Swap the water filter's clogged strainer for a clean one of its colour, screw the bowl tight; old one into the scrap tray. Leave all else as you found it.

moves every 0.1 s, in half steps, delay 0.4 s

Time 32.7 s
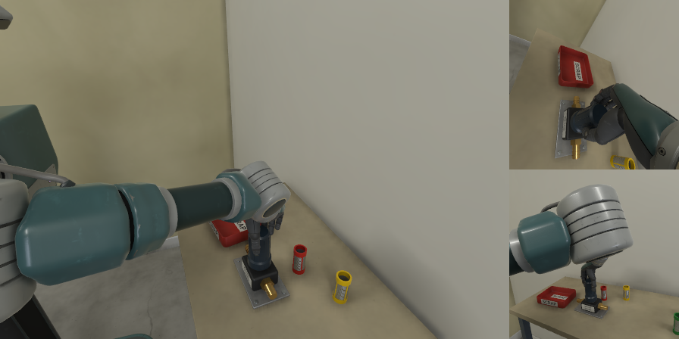C527 R501602363500600500510500600044t515516625i521575626m504575626r487575622l472580609e446531282

R498498500500398500500t503541485i499478493m500487496
R500498500500388502500i500475493m501484496r500499500l500498500
R500498502500386502500r500498500l500497500
R500498502500384500500t501539486
R498498502500384500500
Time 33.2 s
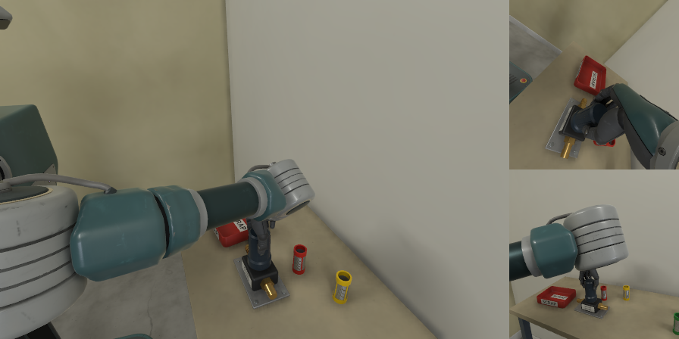C527 R501602362501600500455500589041t517520624i521575625m503575625r487569622l472572609e453537292

R498498502498384500500e519498604
R499498504498386500500
R499498504498386500500
R497498504498386500500e501480553
R497498504498384500500e496462540
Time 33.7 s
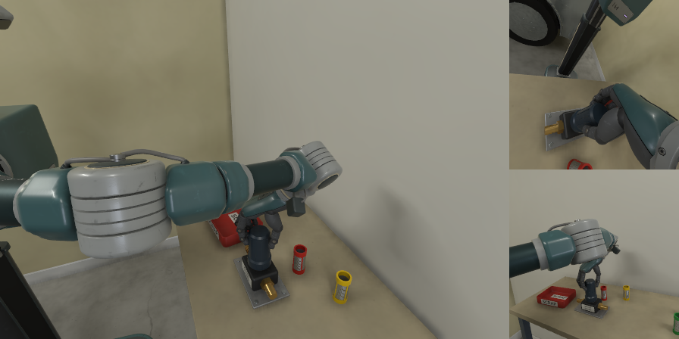C527 R501602361500600501401500511040t516520624i522574625m504575626r487567622l472569609e462541316

R497496504498384500500
R497496504498384500500
R497498504500384500500
R497498504500384500500e488458472
R495498503500386500500
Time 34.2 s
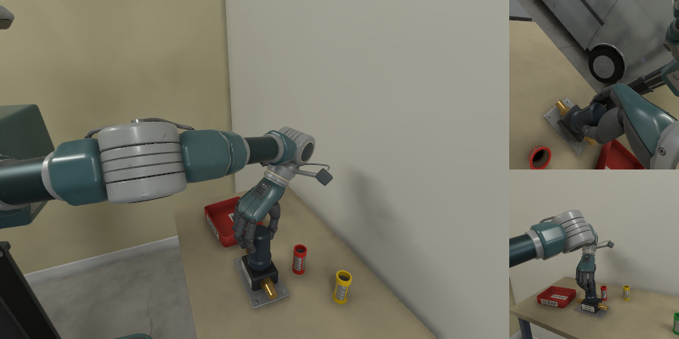C527 R502602362500600500436500423040t516520624i522574625m504575626r487567622l472569609e462534327

R495498503498386498500e486472445
R495498503500384498500
R495498503500384500500
R496498501500384500500
R496498501500384500500
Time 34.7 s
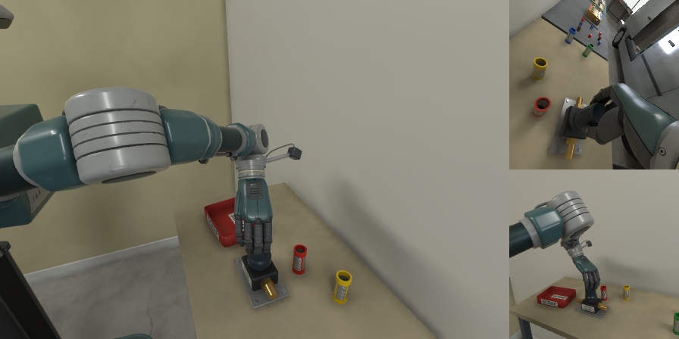C527 R502602363499600500528500404040t516520624i522574625m504576626r487567622l472569609e458525319

R494496501502384500500
R494496501502384500500
R494496501502386500500
R496496501502396498500
R496494501504406499500
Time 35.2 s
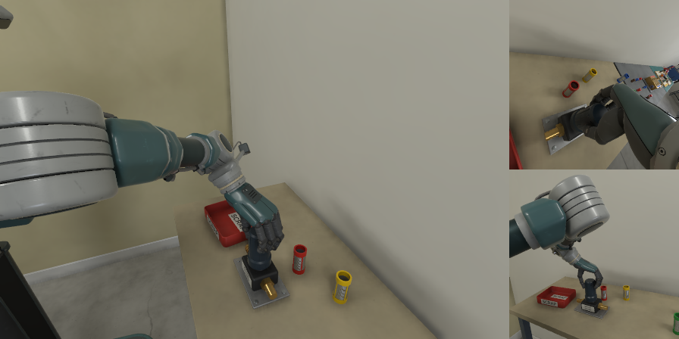C527 R501601363499600499596501472040t516519624i522574625m504575626r487567622l472569609e452523297

R496494499504416501500
R496494501502424500500
R495496503502440500500
R495496503502466498500
hold
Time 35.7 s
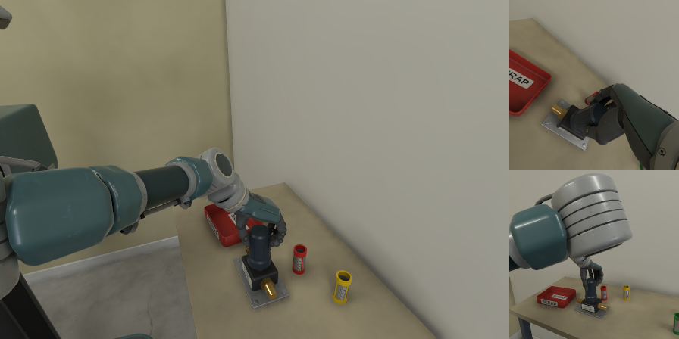C527 R501601363500600499584501554040t515520624i523574625m504576626r487568622l472569609e443528279

Rt503538486i498476493r501494498
Rt502530491i498481495m501486496r501495499
R498496502t501528492i498482496r500496499
R498478502500504500500r500498500
R498454502500508500500m500487496r500499500
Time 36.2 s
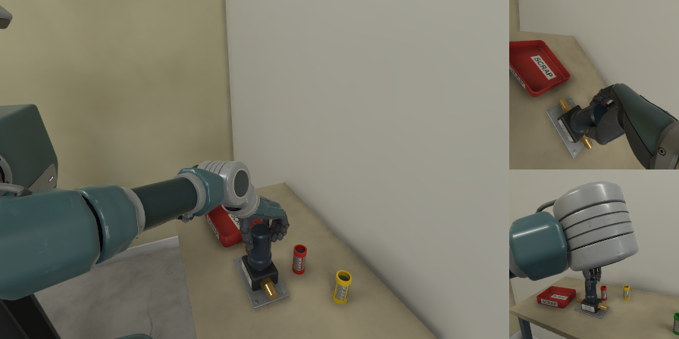C527 R501600363500600500566500575040t515520624i522574625m504576626r488567621l472569609e442531277

R495424503500514500500e488466500
R497404504500520500500t502532491e485456504
R505408511500526500500t502536488i499483495m500486495r501495498
R513428522498532500500t503539486i499482495m500484495r501492497
R527468538498536500500t502540485r501491497
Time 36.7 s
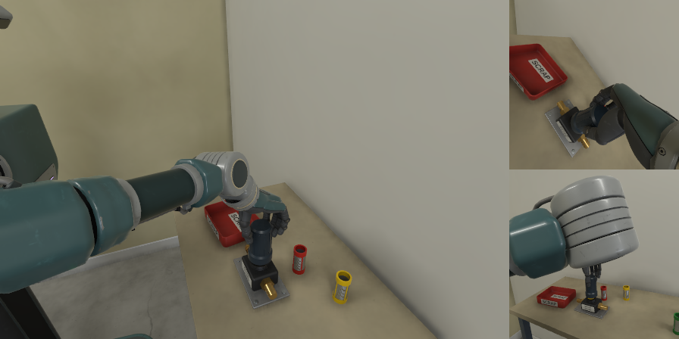C527 R501593363500600500570500571040t515519624i521571625m505575626r487568622l472569609e441527277

R539504552498538500500
R544530559500540500500m501484495
R546536559500540498500
R544538559500540498500e541494595
R544538559500540498500
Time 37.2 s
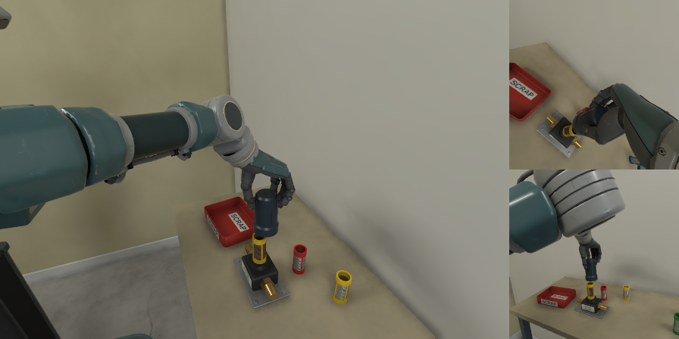C527 R506579369500600500587500550037t517520624i522568625m504575626r486569622l472569609e443517286

R544544561500540498500
R544554561500540500500t499539485
R539570552500534500500
R529584538500526498500e533566569
R515590520498516498500e526572542
